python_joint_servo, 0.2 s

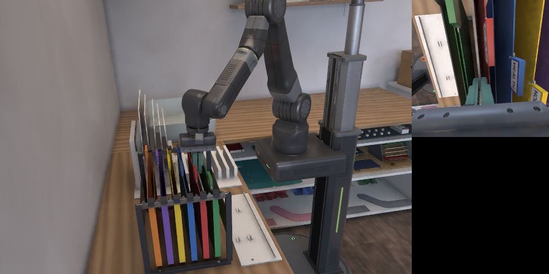R joints -39 35 91 -2 51 131, 481 247 243, 6 1 -100, 100 -1 6, 4. Torso joints 526. Base. Camera 592 1194 766, -14 -91 -40, -98 17 -5
arm.servo_j([-0.679, 0.618, 1.590, -0.041, 0.884, 2.282])
arm.gripper.move(0.004)
torso.move(0.526)
base.move(0.000, 0.000, 0.000)

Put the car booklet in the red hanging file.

arm.servo_j([-0.679, 0.617, 1.588, -0.040, 0.887, 2.282])
arm.gripper.move(0.019)
